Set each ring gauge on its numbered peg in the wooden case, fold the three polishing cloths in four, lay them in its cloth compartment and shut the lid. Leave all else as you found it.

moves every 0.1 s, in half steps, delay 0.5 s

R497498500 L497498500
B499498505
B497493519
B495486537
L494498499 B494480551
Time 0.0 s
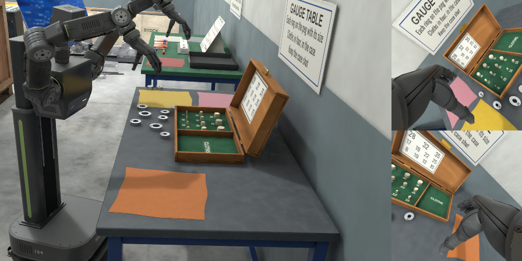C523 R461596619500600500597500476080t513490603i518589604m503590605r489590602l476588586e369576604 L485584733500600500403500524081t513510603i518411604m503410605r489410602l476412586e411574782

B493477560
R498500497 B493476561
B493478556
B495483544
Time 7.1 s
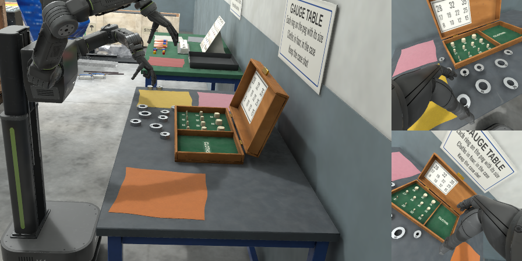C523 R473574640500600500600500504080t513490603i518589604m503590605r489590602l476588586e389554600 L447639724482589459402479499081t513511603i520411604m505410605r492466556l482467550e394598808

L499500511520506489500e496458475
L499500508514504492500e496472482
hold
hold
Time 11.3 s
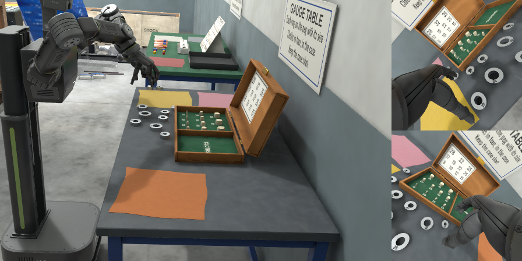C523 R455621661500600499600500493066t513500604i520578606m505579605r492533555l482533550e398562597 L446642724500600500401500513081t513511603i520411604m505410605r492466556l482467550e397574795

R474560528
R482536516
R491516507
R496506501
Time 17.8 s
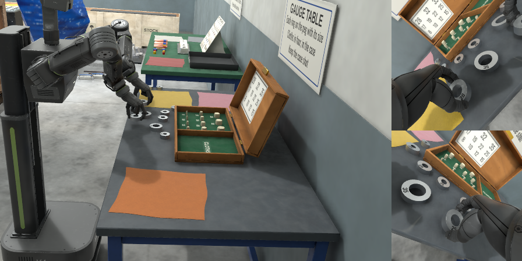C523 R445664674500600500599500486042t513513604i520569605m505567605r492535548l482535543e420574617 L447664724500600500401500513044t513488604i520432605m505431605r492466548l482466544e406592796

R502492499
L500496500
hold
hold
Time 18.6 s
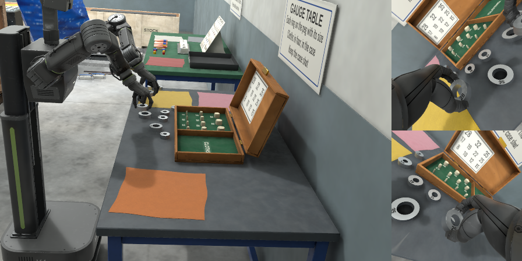C523 R452653674500600500599500486041t513513604i520568605m505567605r491536547l482535543e415568614 L453653724500600500401500513044t513488604i520432605m505431605r491464547l481465543e404585795

B527498501
R507502499 B537498501
B540498501
B537498501
R492494499500500500500 L492494499t500476495i499513498m501513497 B528499501
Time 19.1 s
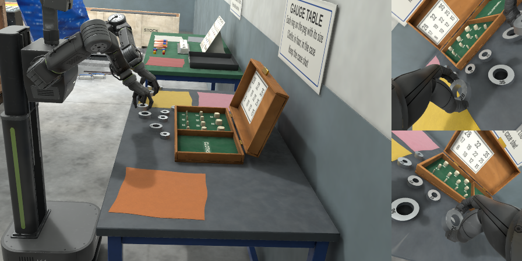C523 R453652674500600500599500487041t513513604i520568605m505567605r491536547l482535543e418568614 L455652725501600500401501513044t513488604i520432605m505431605r491464547l481465543e406586795

B515499501
hold
hold
hold
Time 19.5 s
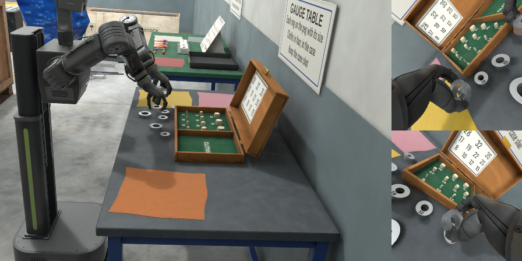C523 R470653674499600500599501487041t513513604i520568605m505567605r491536547l482535543e431568614 L471653725500600500401500513044t513488604i520432605m505431605r491464547l481465543e419586795

hold
hold
R500500500 Lt503475494m499513497
hold
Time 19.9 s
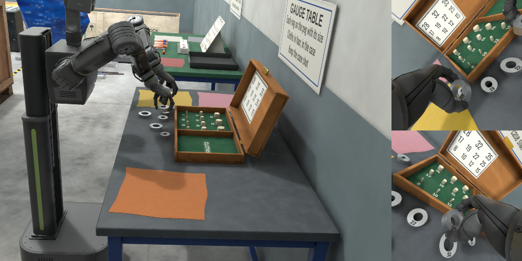C523 R474653674500600500599500487041t513513604i520568605m505567605r491536547l482535543e438568614 L475653725500600500401500512044t512489604i520432605m506431605r491464547l481465543e426585795

hold
hold
hold
L509498495500504500500
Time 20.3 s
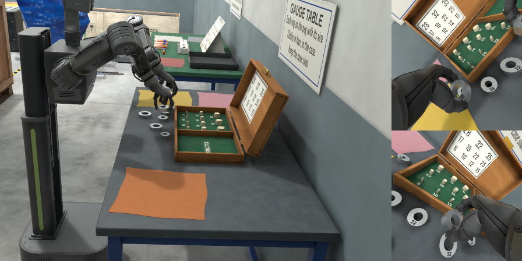C523 R475653674499600500599501487041t513513604i520568605m505567605r491536547l482535543e438568614 L476653725500600500401500512044t512489604i520432605m506431605r491464547l481465543e426586795

L521498491500508500500
L542498485500516500500
L561498477500522500500
L576498473500526500500
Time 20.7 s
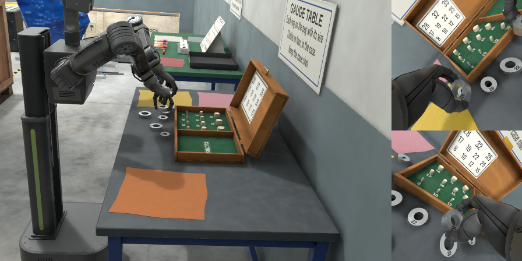C523 R474653674500600500599500487041t513513604i520568605m505567605r491536547l482535543e438568614 L476653725500600500401500512044t513488604i520432605m506431605r491464547l481465543e426585795

L582498471499528498500e536506461
L585498469499530498500e538508457
L585498469500532497500e539512456
L585498469500532497500e541522455
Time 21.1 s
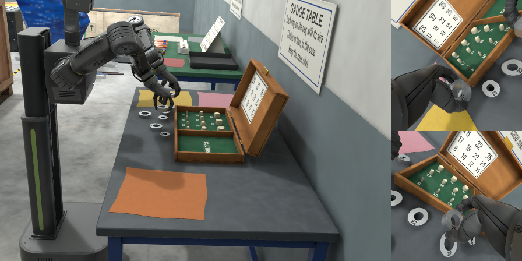C523 R474653674500600500599500487041t513513604i520568605m505567605r491536547l482535543e438568614 L481653723500600500402500519044t513488604i520432605m505431605r491464547l481465543e427586794

L586498470499530498500e541528452
L586498470499530498500e543536448
L588498469498530497500e543546445
L586498470499530496500e546554438
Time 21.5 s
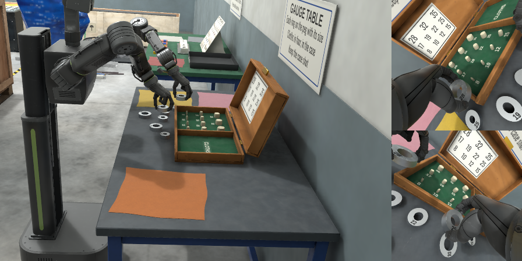C523 R474653674500600500599500487041t513513604i520568605m505567605r491536547l482535543e438568614 L495653718499600500406499535044t513488604i520432605m505431605r491464547l481465543e433587788

L583498470500530497500e544558430
L576500473499530498500e540560425
L568504477499528498500e535556419
L563520483
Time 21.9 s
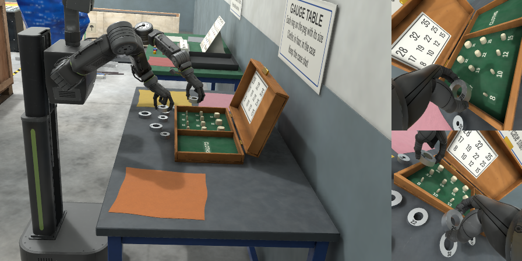C523 R474653674500600500599500487041t513513604i520568605m505567605r491536547l482535543e438568614 L513653712499600501416499554044t513488604i520432605m505431605r491464547l481465543e442593777

L558532490
L545536495
L530528499500502497500
L513516500t503475495i498513498
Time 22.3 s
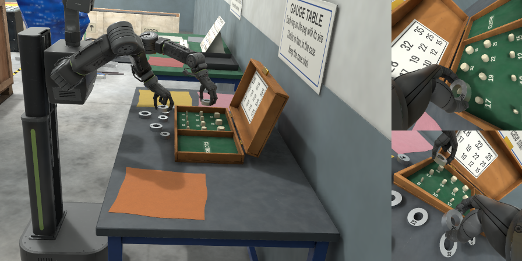C523 R474653674500600500599500487041t513513604i520568605m505567605r491536547l482535543e438568614 L526654707499600501426499567044t513488604i520432605m505431605r491464547l481465543e448601768

L503506500
hold
hold
hold
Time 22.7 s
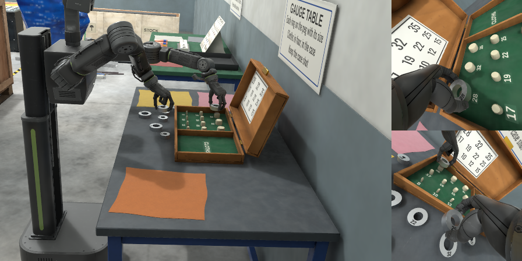C523 R474653674500600500599500487041t513513604i520568605m505567605r491536547l482535543e438568614 L536659706499600500430499571044t513488604i520432605m505431605r491464547l481465543e452610754

L496498501
L496502501
L497506502
L497508502t500475494
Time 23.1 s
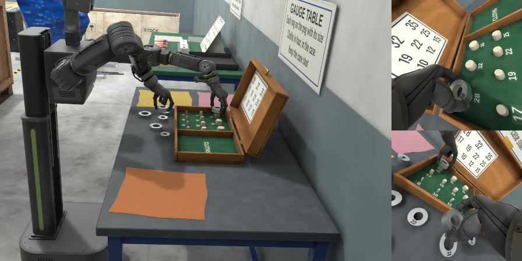C523 R474653674500600500599500487041t513513604i520568605m505567605r491536547l482535543e438568614 L537661706500600500430500572044t514489605i520432605m505432605r491464547l481465543e453612750

L497508502
L496508501
L494508499
L494508499
L494510499
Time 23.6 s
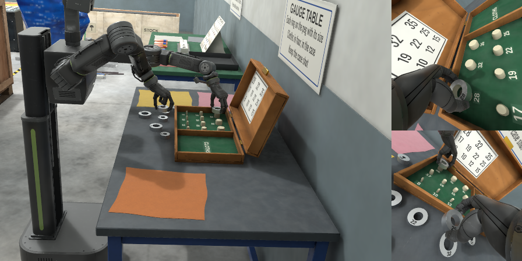C523 R474653674500600500599500487041t513513604i520568605m505567605r491536547l482535543e438568614 L538662706500600500430500572044t514489605i520432605m505432605r491464547l481465543e453613749

L496510501
L496508501
L496508501
L496508501
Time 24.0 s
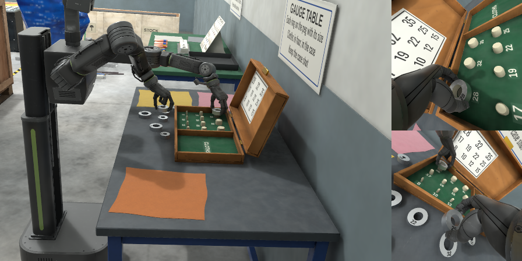C523 R474653674500600500599500487041t513513604i520568605m505567605r491536547l482535543e438568614 L538664706500600500430500572044t514489604i520432605m505432605r491464547l481465543e453614749

L496510501
L496508501
L496506501
L496502501
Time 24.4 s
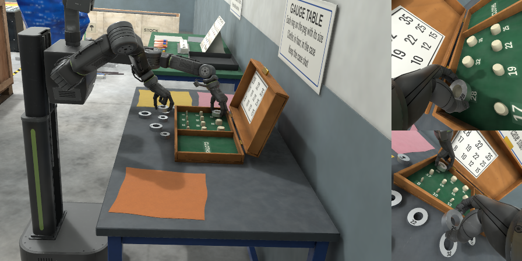C523 R474653674500600500599500487041t513513604i520568605m505567605r491536547l482535543e438568614 L538666706500600500430500572044t513489604i520432605m505432605r491464547l481465543e453615749

hold
L496500501
hold
Lt500475495i499512499
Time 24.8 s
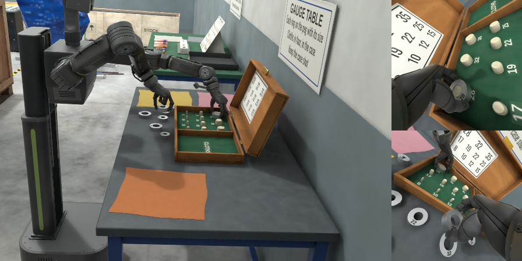C523 R474653674500600500599500487041t513513604i520568605m505567605r491536547l482535543e438568614 L538668706500600500430500572044t514489604i520432605m505432605r491464547l481465543e453617748

hold
L496498501
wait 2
L496498501
Lt499484498i499507499m500507499
Lt500497500i500501500m500501500
Lt500501500i500499500m500499500
Lt500501500i500499500m500499500
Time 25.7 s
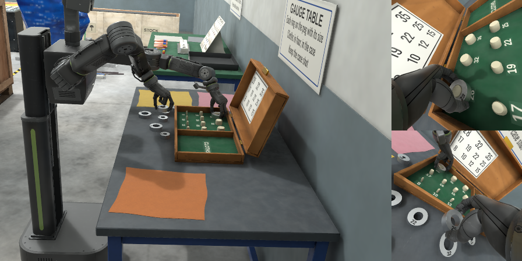C523 R474653674500600500599500487041t513513604i520568605m505567605r491536547l482535543e439568614 L538669706500600500430500572044t513489605i520433605m505432605r491464547l481465543e453617748

Lt500502500i500498500m500498500
Lt500502500i500497500m500498500
Lt500506500i500494500m500494500r500500501l500501502
Lt499504500i500497500m500496500r501503503l500501503
Lt499502500m500499500r500502505l501502505
Lm500501500r500501503l501501504
Lr500500502
Lt500499500r500500502
Ll500500501
Lr500500502l500500501
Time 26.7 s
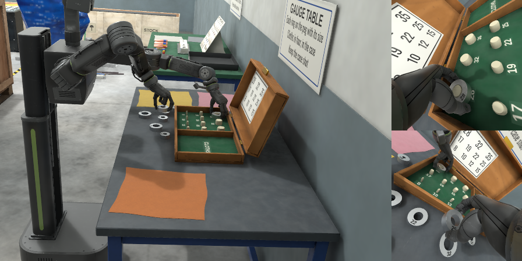C523 R474653674500600500599500487041t513513604i520568605m505567605r491536547l482535543e438568614 L538669706500600500430500572057t513496605i520426605m505426605r491465548l481466544e453617748

Lr500500502l500500501
Ll500500501
hold
Lr500500501
hold
L494498502
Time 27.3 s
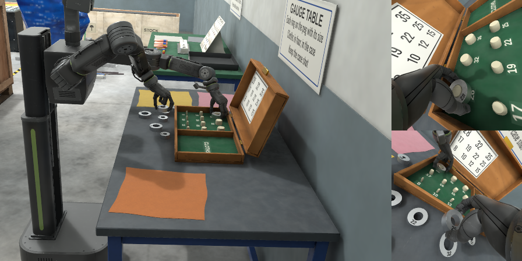C523 R474653674500600500599500487041t513513604i520568605m505567605r491536547l482535543e438568614 L538669706500600500430500572056t513495605i520426605m505427605r492466554l482467549e453617748

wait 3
L494494499
L496488501
L496476501
L496466501
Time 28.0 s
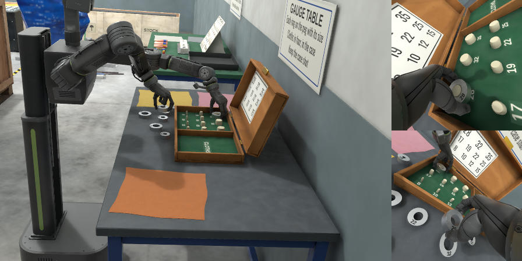C523 R474653674500600500599500487041t513513604i520568605m505567605r491536547l482535543e438568614 L537669706500600500430500572056t513495605i520426605m505427605r492467556l482467550e453617749

L494458499
Rt503525494i498487499 L494456499
L496462501
L496474501
hold
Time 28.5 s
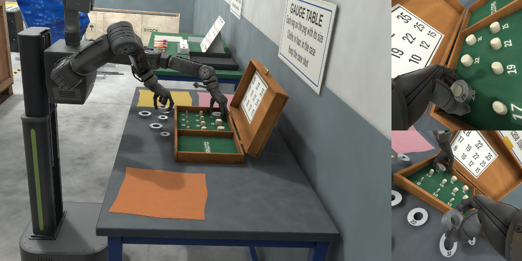C523 R474653674500600500599500487041t513513604i520568605m505567605r491536547l482535543e438568614 L537667706500600500430500572056t513495605i520426605m505427605r492467556l482467550e453616749

L496492501
hold
hold
hold
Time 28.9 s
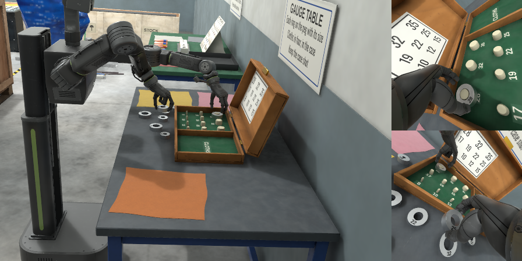C523 R474653674500600500599500487041t513513604i519568606m505567605r491536547l482535543e438568614 L537660706500600500430500572056t513495605i520426605m505427605r492467556l482467550e453612750

R502498499 L487494510500498500500t500498500i500502500m500503500
R508498497 L479490522500496500500i500501500m500502500
R519498492500498500500 L462482545500494500500t500490500i500505500m500505500r500500498l501500499
R527498489e507522479 L448476564498494501500t500501500i500501500m500501500r500499500l501500500e475466607
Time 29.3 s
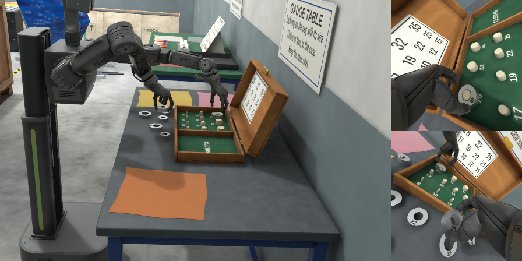C523 R474653674500600500599500487041t514513604i519568606m505567605r491536547l482535543e438568614 L537658706500600500430500572056t513495605i520426605m505427605r492467556l482467550e453612750

R533498487e510532471 L437468578498492501500t500492499i500505500m500505499r500500499
R536498484499498498500e510532474 L431468583498492501500t500503500i500499500m500499500r500500501
R539498485 L429468584498492501500i500499500
R539498485500496497500e508528478 L429472587500492503500
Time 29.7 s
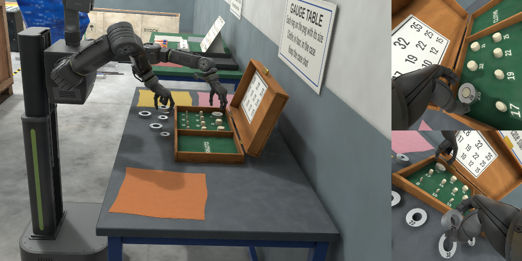C523 R475653674500600500599500487041t514513604i519568606m505567605r491536547l482535543e439568614 L536657708500600501429500571053t513493605i520428605m505429605r492467556l482467550e452610754

R539498485t501525493i499487498e509534475 L430476589500492503500
R538498483e508532478 L430482589500492503500
R539498482500498500500e506522485 L430488589500494503500
R539498482e504514492 L431494590500494503500
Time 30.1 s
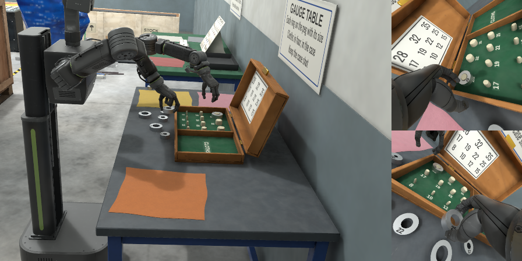C523 R482653671499600500599501488041t514513604i519568606m505567605r491536547l482535543e440572610 L526653721501600500426501567046t513489605i520430605m505431605r492466555l482467550e446604774

R538498483500498500500e503512495 L431498593500494503500
R539498485502498499500e503510498 L431500593
R539498485e505512496 L432500592501496502500
R539498485500498497500e508524491 L431500590501496502500
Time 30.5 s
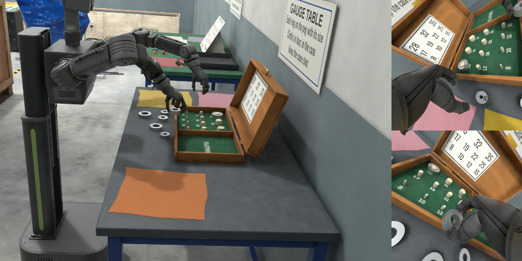C523 R490653668500600500600500490041t513514604i520568606m505567605r491536547l482535543e441578605 L512649739501600500422501563050t513492605i520429605m505430605r492466556l482467550e432599795

R538498483499496498500e508530488 L431500590501494502500
R539498482e508528491 L431500590
R539498482 L432500592498496501500
R539498482502498499500 L432500592498496501500
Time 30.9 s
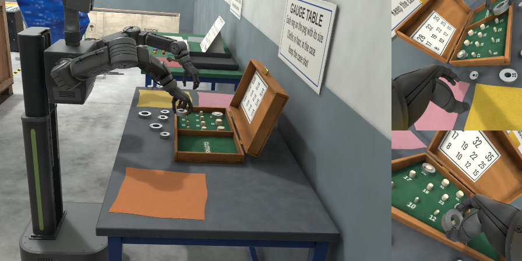C523 R496653666499600500600501491041t513514604i520568606m505567605r491536547l482535543e441579605 L502649753500600500420501561050t513492605i520429605m505430605r492466556l482467550e421600804

R538498483502496499500 L432500592500496500500
R538500483 L432500592501496502500
R538502483 L431500590501496502500
R537508486 L432502592501494502500
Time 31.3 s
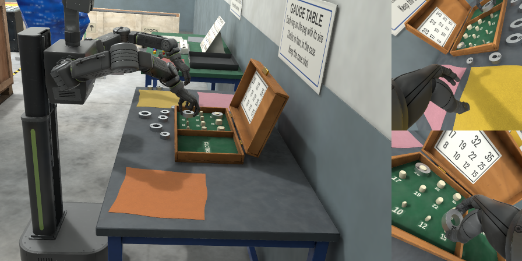C523 R504653663500600500600500493041t513514604i520568606m505567605r491536547l482535543e443584603 L489649771500600500419501558050t513492605i520429605m505430605r492466556l482467550e402605815

R535516490 L431508590
R533522494 L431518587501496502500
R530526496 L436530581
R526526497 L442540572
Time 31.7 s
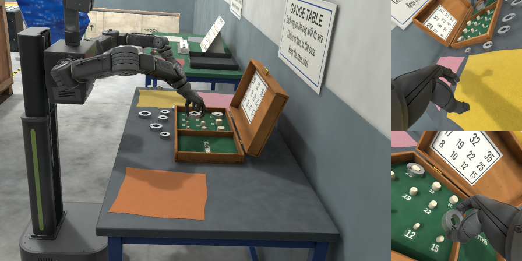C523 R511653660500600500600500495041t513514604i520568606m505567605r491536547l482535543e443586603 L479649785501600499417501556050t513492605i520429605m505430605r492466556l482467550e390609819

R519522498 L455538553
R512514499 L467530536
L481516518
hold
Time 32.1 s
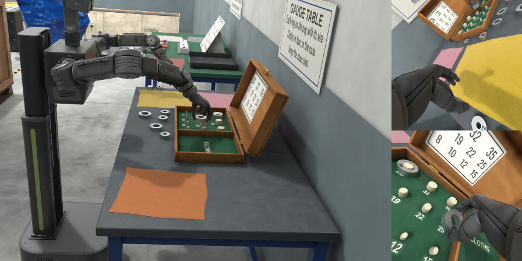C523 R517657659500600500600500495041t513514604i520568606m505567605r491536547l482535543e446589605 L467651801501600500416501554050t513492605i520429605m505430605r492466556l482467550e376614820

hold
hold
hold
hold
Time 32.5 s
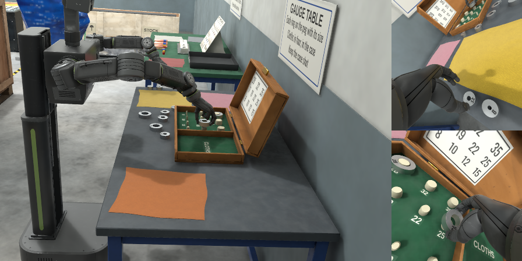C523 R521661659500600500600500495041t513514604i520568606m505567605r491536547l482535543e448592607 L460658810500600500416500554050t513492605i520429605m505430605r492466556l482467550e368616820

L500498497
hold
L500498497
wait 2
R498498497
R499502496 L498498497
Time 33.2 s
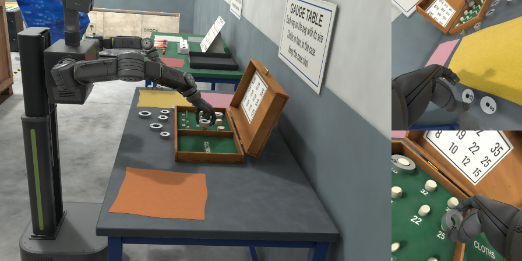C523 R521661659500600500600500495041t513514604i520568606m505567605r491536547l482535543e448592607 L460658811500600500416500554050t513492605i520429605m505430605r492466556l482467550e367616820

R498506494
R498508494
R499508496
R498508497
R498508497
R498510497
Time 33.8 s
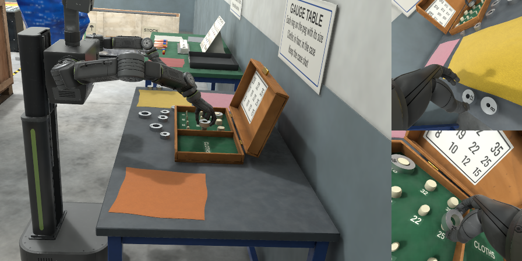C523 R521661659500600500600500495041t513514604i520568606m505567605r491536547l482535543e448592607 L460658811500600500416500554050t513492605i520429605m505430605r492466556l482467550e367616820

R499510498
R499510498
R499510498
R498510497
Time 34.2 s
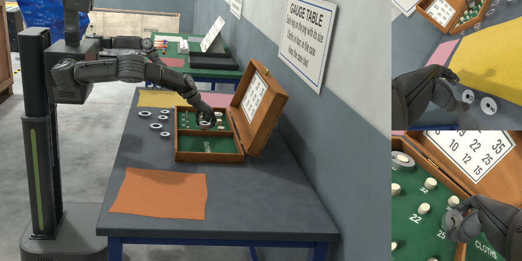C523 R521663658500600500600500495041t513514604i520568606m505567605r491536547l482535543e448593607 L460658810500600500416500554050t513492605i520429605m505430605r492466556l482467550e367616820

R498510497
R498510497
R499510498
R499508498
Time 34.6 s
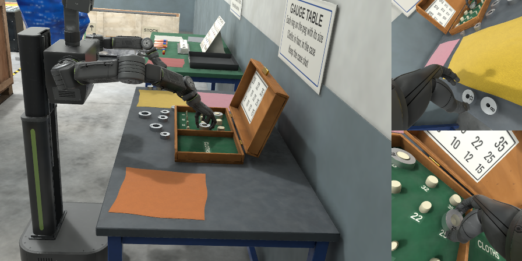C523 R521665658500600500600500495041t513514604i520568606m505567605r491536547l482535543e449594607 L460658811500600500416500554050t513492605i520429605m505430605r492466556l482467550e367616820

R499506498
hold
hold
hold
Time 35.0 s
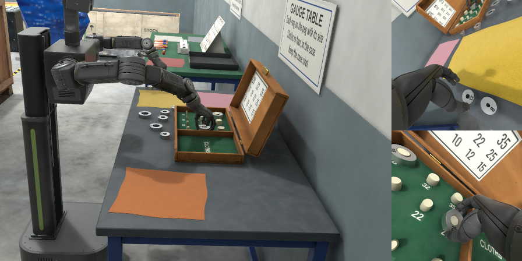C523 R521667658500600500600500495041t513514604i520568606m505567605r491536547l482535543e449595607 L460658811500600500416500554050t513492605i520429605m505430605r492466556l482467550e367616820

R499500498500498500500t500513498i499494499m500494499
Rt500499500i500499500m500499500
Ri500501500m500501500
Rt500499500i500502500m500502500
Rt500499500i500502500m500502500
Rt500498500i500503500m500503500
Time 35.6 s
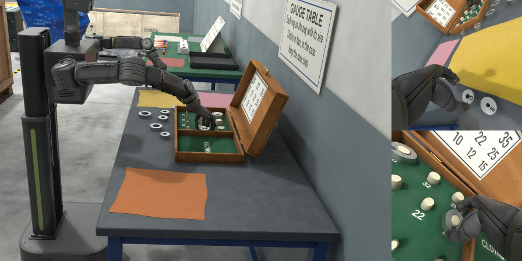C523 R521669658500600500600500495041t513513604i520568606m505567605r491536547l482535543e449596607 L460658811500600500416500554050t513492605i520429605m505430605r492466556l482467550e367616820

Rt500494500i500504500m500504500r500499503l500499503
Rt500496500i500502500m500503500
Ri500499500m500501500r500498506l501498505
Rr500499503l500500503
Ri500499500
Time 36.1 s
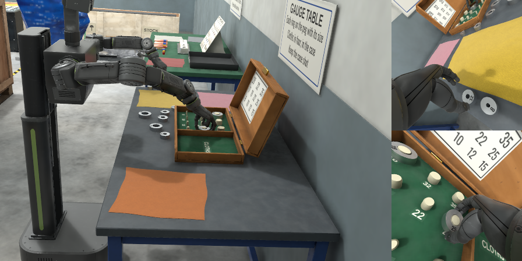C523 R521669658500600500600500496048t513510604i520571605m505570605r491536547l482535543e449596607 L460658810500600500416500554050t513492605i520429605m505430605r492466556l482467550e368616820

Rr500500502l500500501
Rr500500503l500500501
Rr500500502
Rr500500502l500500501
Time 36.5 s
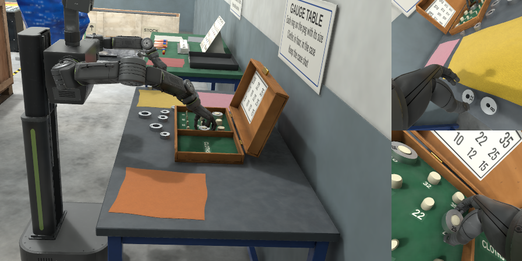C523 R521669658500600500600500496053t513506604i520572605m505572605r492534551l482533547e449596607 L460658810500600500416500554050t513492605i520429605m505430605r492466556l482467550e367616820

hold
R498492497
R498480497l501499501
R496454498e494472502
R494426499
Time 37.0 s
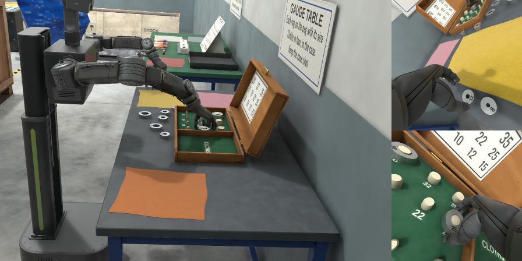C523 R521669658500600500600500496053t513506604i520572605m505572605r492534555l481534549e449596607 L460658810500600500416500554050t513492605i520429605m505430605r492466556l482467550e367616820

R477420510500504500500
R450434527500508500500
R424460542500512500500
R409480552500514500500
R399492557500516500500
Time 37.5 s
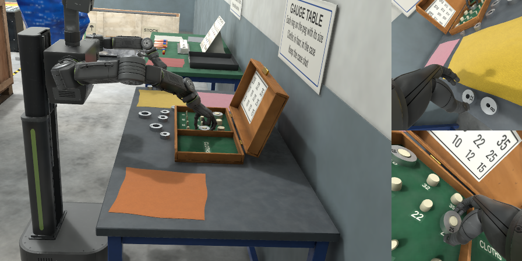C523 R521666658500600500600500496053t513506604i520572605m505572605r492534556l482533550e449594607 L460658810500600500416500554050t513492605i520429605m505430605r492466556l482467550e367616820

R396498559498516501500
R396500559498514501500
R396500559500514503500e506470549
R396500559501514502500e498450568
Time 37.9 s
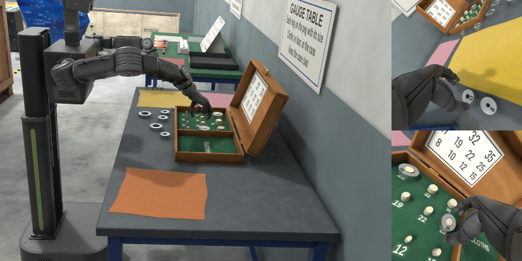C523 R514654662501600500600499492053t513506604i520572605m505572605r492534556l482533550e446586606 L460658810500600500416500554050t513492605i520429605m505430605r492466556l482467550e367616820

R396498559501516502500e488430588
R396498559501516502500e479426603 Le503506500
R396498559500516503500e476436605
R398500558498516501500e480456597
